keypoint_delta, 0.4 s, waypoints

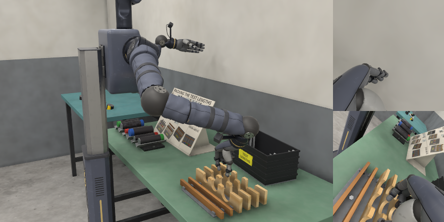R 203 518 1084, 0 100 1, -43 0 90, 22, tips 15 21 124, 15 72 125, 6 44 74, -10 40 66, -21 39 60. L 189 127 1911, 87 24 -44, -45 1 -89, 96, tips 15 12 123, 21 -106 124, 4 -106 125, -13 -107 122, -28 -104 102. Base. Camera 637, 0 26 97, 100 1 0

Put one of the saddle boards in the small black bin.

R494566497498500502499501492t500500500i500500500m500500500r500500500l501500501 L499500501 B500500500
